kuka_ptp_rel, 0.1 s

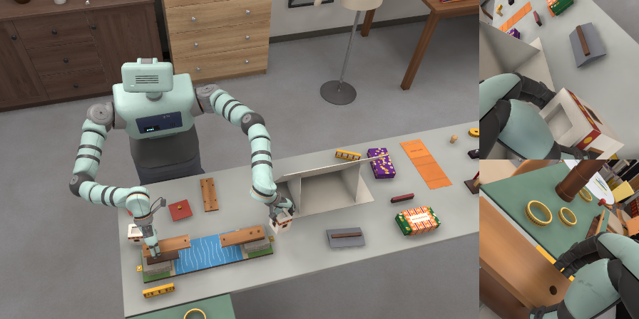R joints 87 39 -45 81 79 -101 84, 680 -88 138, 0 7 -100, 100 1 0, 45, tips 13 9 105, 17 66 105, 3 66 105. L joints 118 52 -111 47 -122 113 -98, 686 375 167, 13 -11 -98, 22 -96 14, 51, tips 12 -8 104, 18 -71 106, 4 -71 105. Torso joints 141. Base. Camera 1390 32 1445, -61 16 -78, 24 97 0

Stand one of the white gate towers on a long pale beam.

R: PTP_REL {A1 -0.22, A2 -0.12, A3 -0.10, A4 -0.07, A5 -0.35, A6 0.31, A7 -0.09}
R: GRIP(29.6)
L: GRIP(35.5)
